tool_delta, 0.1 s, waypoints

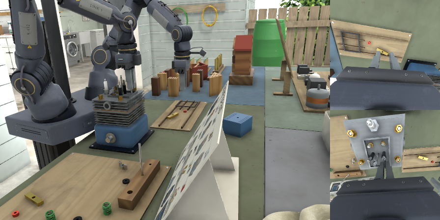R -139 247 970, 0 100 0, 33 0 94, 5. L 65 308 1151, 0 100 0, -26 0 -96, 26. Base. Camera 462, -2 34 94, 100 5 0

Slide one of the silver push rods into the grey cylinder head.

R500501506500500501495 L499500500500500501500 B501500500
